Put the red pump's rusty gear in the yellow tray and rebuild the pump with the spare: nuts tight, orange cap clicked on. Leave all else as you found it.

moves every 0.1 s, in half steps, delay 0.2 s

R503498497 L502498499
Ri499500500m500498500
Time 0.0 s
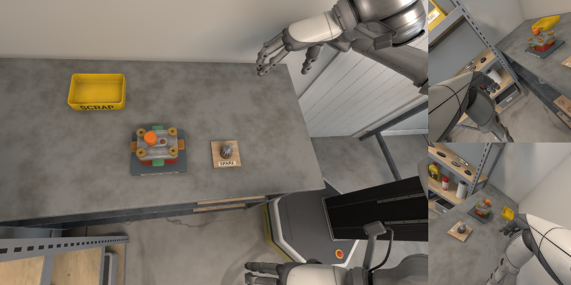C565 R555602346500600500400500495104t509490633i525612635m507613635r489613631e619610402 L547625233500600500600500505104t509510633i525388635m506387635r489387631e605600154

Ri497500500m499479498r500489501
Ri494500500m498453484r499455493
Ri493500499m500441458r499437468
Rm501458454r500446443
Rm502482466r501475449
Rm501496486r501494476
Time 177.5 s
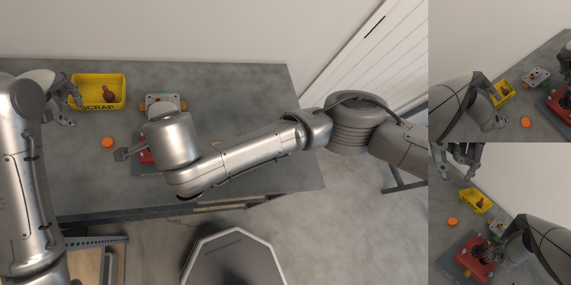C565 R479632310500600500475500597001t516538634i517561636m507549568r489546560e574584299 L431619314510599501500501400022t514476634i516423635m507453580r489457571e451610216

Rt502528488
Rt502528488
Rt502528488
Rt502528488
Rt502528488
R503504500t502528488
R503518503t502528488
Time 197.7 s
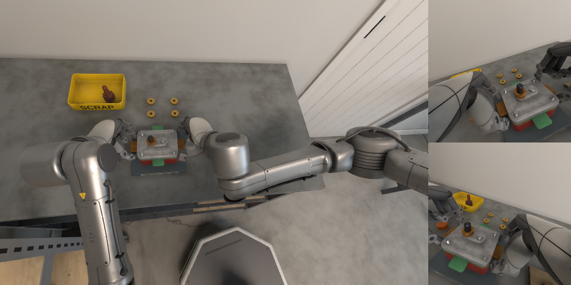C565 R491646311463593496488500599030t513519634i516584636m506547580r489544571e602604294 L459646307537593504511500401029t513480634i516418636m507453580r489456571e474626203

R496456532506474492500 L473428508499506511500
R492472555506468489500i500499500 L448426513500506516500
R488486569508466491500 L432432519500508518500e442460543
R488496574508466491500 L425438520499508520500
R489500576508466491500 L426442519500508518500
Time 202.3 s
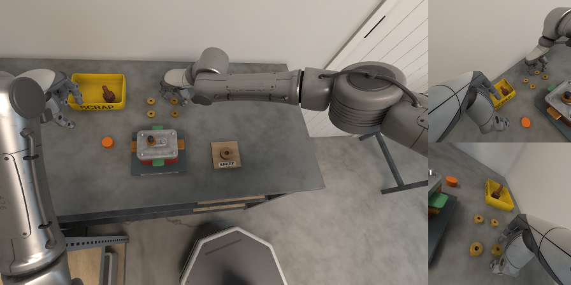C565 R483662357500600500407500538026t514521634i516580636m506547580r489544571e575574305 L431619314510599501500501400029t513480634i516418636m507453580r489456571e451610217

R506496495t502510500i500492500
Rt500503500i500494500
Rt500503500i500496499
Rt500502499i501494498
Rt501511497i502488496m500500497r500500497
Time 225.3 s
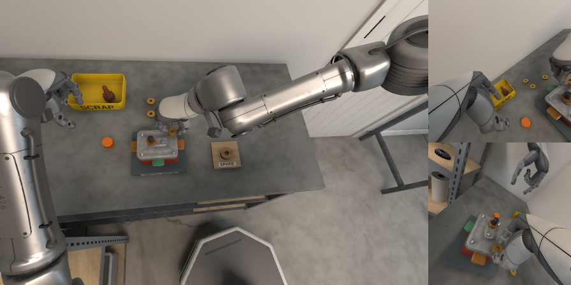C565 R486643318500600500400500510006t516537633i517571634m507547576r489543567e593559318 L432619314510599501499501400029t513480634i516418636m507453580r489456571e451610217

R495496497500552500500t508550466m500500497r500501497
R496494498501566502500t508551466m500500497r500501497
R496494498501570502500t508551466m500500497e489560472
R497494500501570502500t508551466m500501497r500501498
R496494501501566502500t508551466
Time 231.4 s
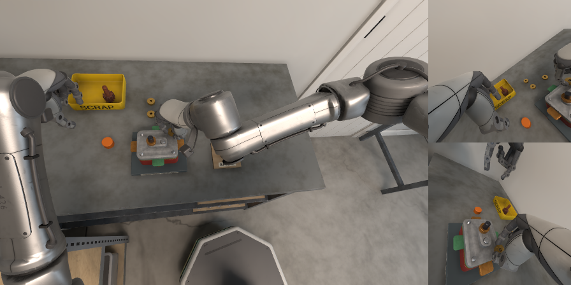C565 R484643315500600500419500559000t517541631i520564633m507547572r489545564e593575312 L431619315510599501500501400029t513480634i516418636m507453580r489456571e451610217

R546498532500498500500t497483505i497515504m500500507r500499506
R543502553502498499500t497486503i496515503m500500507r500499506
R500500500500502500500i496515503m500500507r500499506
Ri494515502m500500505r500499505
Ri495514501m500500502
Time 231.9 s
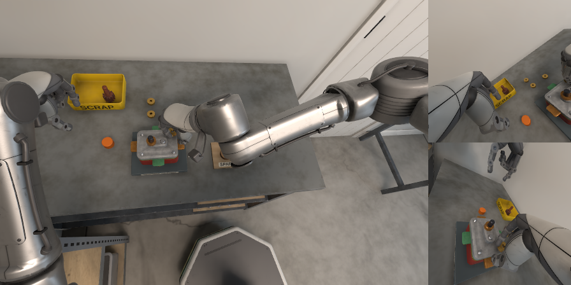C565 R487641313499600499417499556013t515529634i519569635m507547577r489544568e597575313 L430618313510599501500501400029t513480634i516418636m507453580r489456571e451609217

Ri499499499m500500502
hold
R502496499t500497500i500496499
R501498513e494490502
R500500527e493488504
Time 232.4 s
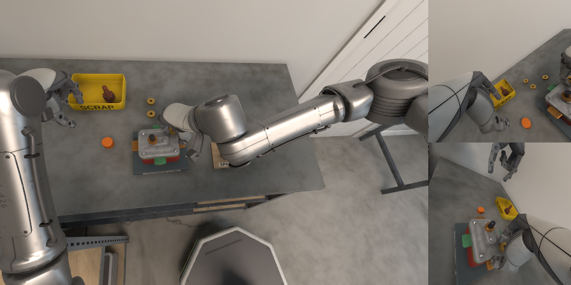C565 R487642313499600499418499558019t515528634i516578635m507547580r489543572e596576313 L431619314510599501499501400029t513480634i516418636m507453580r489456571e451610217

R498500534i500499500e491490502
R497500530500492500500e495488504
R498498515501464502500e502470514
R503498503501438502500e505446524
R505498496501426502500
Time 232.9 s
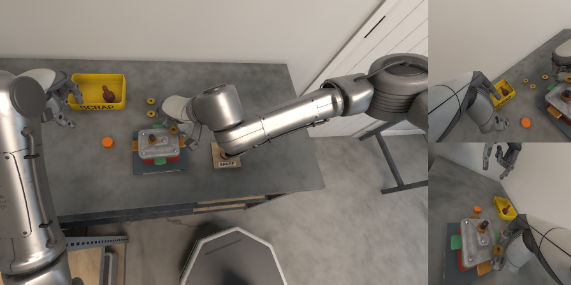C565 R485643320499600499413500549020t514525634i516577635m507547580r489543572e595572315 L431619315510599501499501400029t513480634i516418636m507453580r489456571e451610217

R504496499500432503500
R503496500500460503500
hold
R503498497500498500500
hold
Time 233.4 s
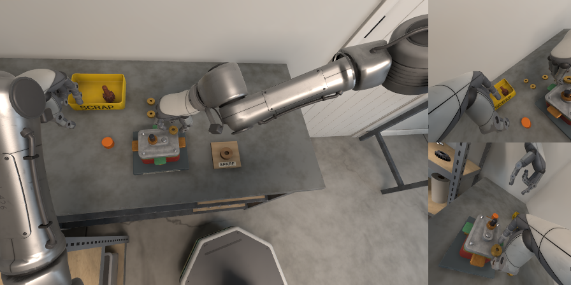C565 R485643320498600499400498508020t514525634i516577635m507547580r489543572e594559319 L431619314510599501500501400029t513480634i516418636m507453580r489456571e451610217

hold
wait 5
R502496496
hold
hold
hold
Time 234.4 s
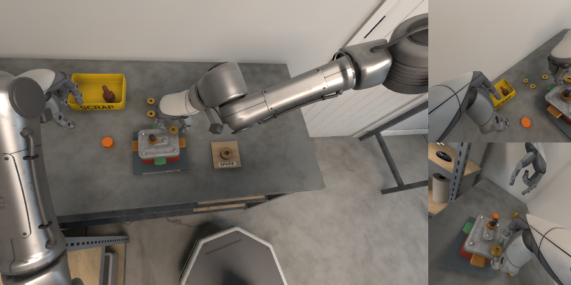C565 R485642319498600499400498508020t514525634i516577635m507547580r489543572e593558319 L431619314510599501500501400029t513480634i516418636m507453580r489456571e451610217

R504502499500498497500t500502500i500498500
R506502498502496496500t501505500i500495500
Rt501508500i500492500
Rt502509500i501489500
R504500499t500506499i501494499r500500499
Rt502525491i504476491m500500498r500500497
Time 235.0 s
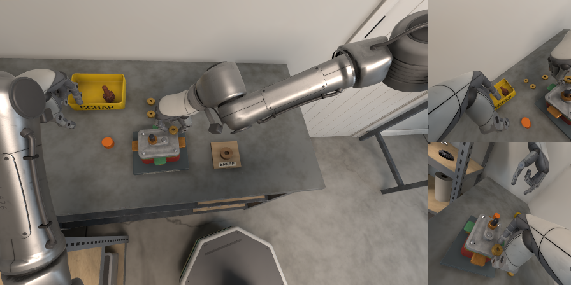C565 R486643319500600500400500506012t515531634i516571635m507547580r489543572e592557319 L431619314510599501499501400029t513480634i516418636m507453580r489456571e451610217

Rt506546475i509456474m500500496
Rt509554464i513448462r500500497
Rt508553465i512450463m500500497r500500497
Rt508552465m500500497r500500497
Rt508550466m500500497r500500497
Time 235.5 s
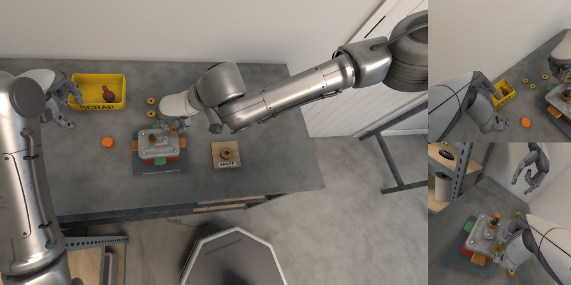C565 R486643320500600500400500506003t516537633i517566634m507547576r489543569e592557319 L431619314510599501499501400029t513480634i516418636m507453580r489456571e451610217

R497496497t507549467i512446462m500500497r500501497
Rt507548467m500500497r500501497
Rt507548467m500500497r500501497
R497496497500504500500t507549467m500500497r500501497
R496496495500526500500t507549467m500501497
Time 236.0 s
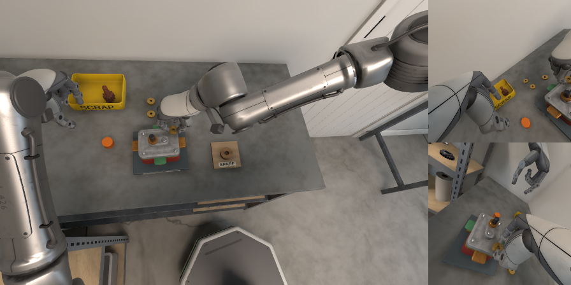C565 R487643320500600500400500506003t517539632i517570634m507547572r489544563e593557319 L431619315510599501499501400029t513480634i516418636m507453580r489456571e451610217

R496496495500552500500t507549467r500501498
R497496497500566500500t507549467m500501499r500502499e507572478
R496496498501566502500t507549467m500501499
R495496497501544502500t507549467
R493496492501520502500t507549467i512444462
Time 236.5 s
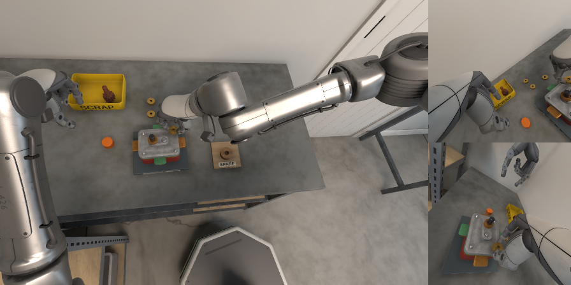C565 R487643320501600500408501540004t517539633i517571634m507548568r489546560e595570315 L432619314510599501499501400029t513480634i516418636m507453580r489456571e451610217

Rt508550465i512446465
Rt508550465
Rt505541477i509456477
Rt502515494i503483495
Rt500499500i500501500
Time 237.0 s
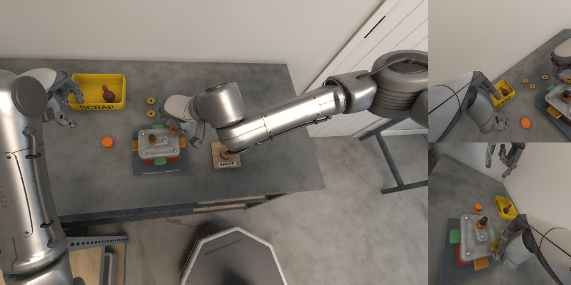C565 R487643320501600500415501552004t517539632i516570633m507549567r489547560e595572314 L432619315510599501499501400029t513480634i516418636m507453580r489456571e451610217

hold
Ri500502500
Rt501504499i500501500
R500496497t501503498i500503500
Rt500497499i500508501m500499504r500499503
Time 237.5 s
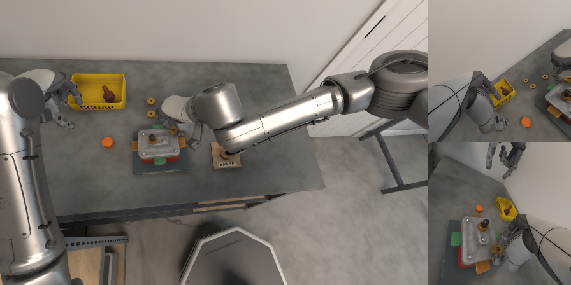C565 R486643319501600500415500552012t516532634i516572634m507549567r489547560e594572314 L431619314510599501500501400029t513480634i516418636m507453580r489456571e451610217

Rt499492499i500509501m500498507r500497506
Rt498490500i500507501m500499509r500497507
Rt499493501i500503501m500499507r500498507
Rt500498501i500500501m500500505r500499505
Rm499500503
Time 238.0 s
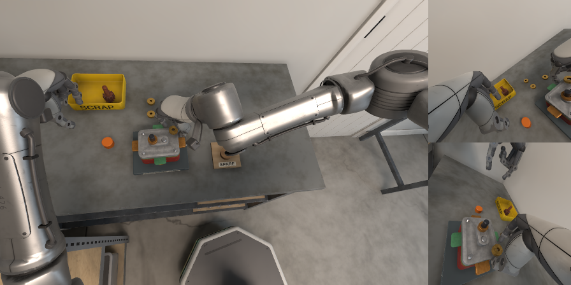C565 R486643319500600500415500552025t514523633i516582635m507547576r489544568e594572314 L431619314510599501500501400029t513480634i516418636m507453580r489456571e451610217

Ri500498500r500500502
R503494497i500498500m500500501
R503480497500498500500i500497500m500500501
R503466503500494500500e498468513
R502464530500482500500
R500472558500472500500
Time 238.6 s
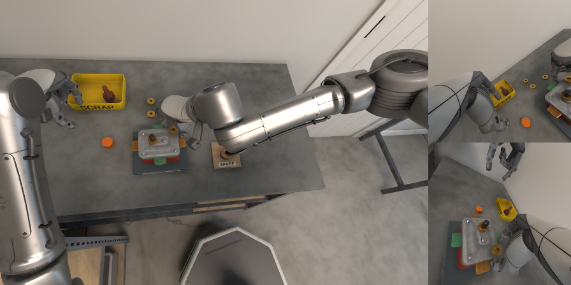C565 R486640319500600500414500551023t514524634i516579636m507547580r489543571e595570315 L431619314510599501499501400029t513480634i516418636m507453580r489456571e451610217

R498490586500464500500
R499510602498462501500
R499540591498464501500
R500566567500466503500
R501572531501476502500
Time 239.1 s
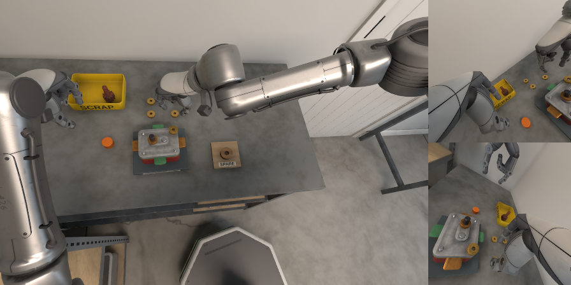C565 R485638335501600500404501529022t514524634i516578636m507547580r489543571e593558319 L431619314510599501500501400029t513480634i516418636m507453580r489456571e451610217

R502560509501486502500
R505536496
hold
hold
hold
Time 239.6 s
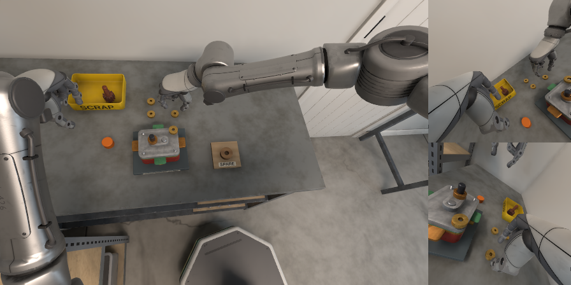C565 R484653345500600499401500511022t514524634i516578636m507547580r489543571e583563314 L431619314510599501500501400029t513480634i516418636m507453580r489456571e451610217

hold
hold
hold
R505520496e484514488
R505540496
R505542493
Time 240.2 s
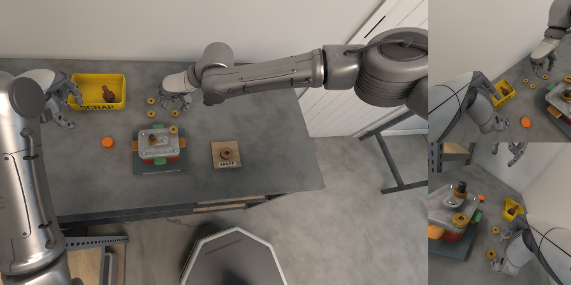C565 R484653345500600499401500511022t514524634i516578636m507547580r489543571e582564313 L431619314510599501500501400029t513480634i516418636m507453580r489456571e451610217

R505530496
R505512496
R505502496
hold
Ri500499500
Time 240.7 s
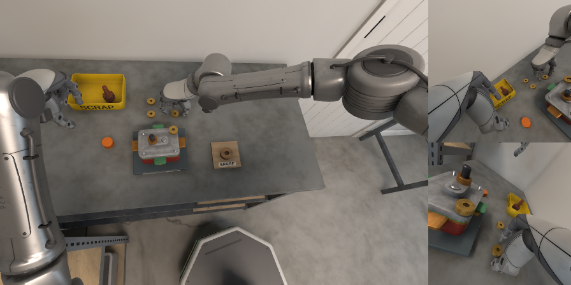C565 R484662344500600499401500511022t514524634i516578636m507547580r489543571e580569310 L431619314510599501500501400029t513480634i516418636m507453580r489456571e451610217

Ri500498500
Rt501504501i500494500
Rt501507501i500491500
Rt502510501i500494500
Rt501505500i500494500
Rt500501499i500498499
Rt501508497i501490497m500500499r500500499
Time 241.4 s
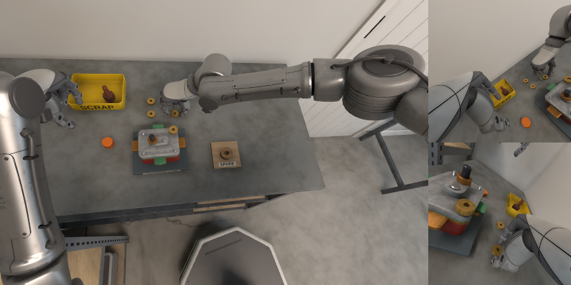C565 R484662344500600499401500511012t515531635i517572636m507547580r489543571e580569310 L431619314510599501500501400029t513480634i516418636m507453580r489456571e451610217

Rt501516495i502483495m500500497r500500497
R505494496t502521494i503480494
R505478496t502519494m500500496r500500497
R505456496t502519494m500500497r500500497
R503426497t502519494m500500497r500500497
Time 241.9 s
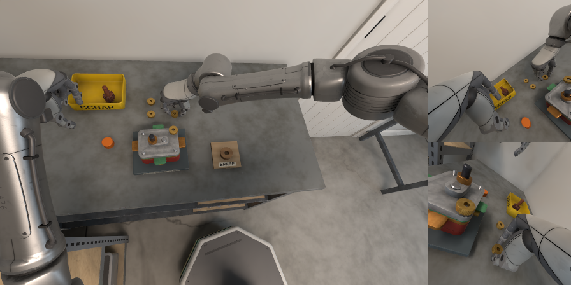C565 R485661344500600499401500511009t516533634i517569635m507547577r489543569e580568311 L431619314510599501499501400029t513480634i516418636m507453580r489456571e451610217

R503404495t502519494m500500497r500500497e519432531
R501390489t502519494m500500497r500501497
R496390477t502519494m500500497r500501497
R482410449500500500500t502519494m500500497r500501497
R470436417t502519494m500500497
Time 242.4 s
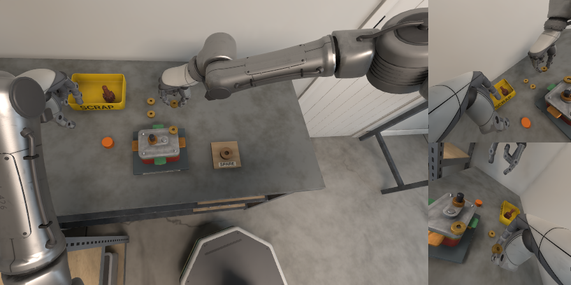C565 R484641344500600500401500511009t516533634i517569635m507547572r489544564e587551319 L431619314510599501499501400029t513480634i516418636m507453580r489456571e451610217

R462464398t502519494m500501497r500501498
R458482391t502519494
R458494388t502519494m500502499r500502499
R459498389t502519494e459520480
R462506398t502519494
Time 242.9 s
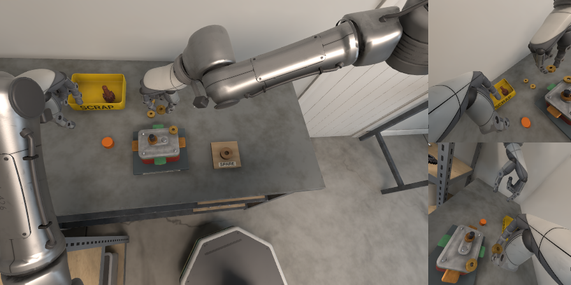C565 R475629322500600500401500511009t516533634i517569635m507548568r489546561e583549317 L431619314510599501500501400029t513480634i516418636m507453580r489456571e451610217

R467518410t502519494
R480538440t502519494
R495550476t502519494
R503536497t502519494
Rt502519494
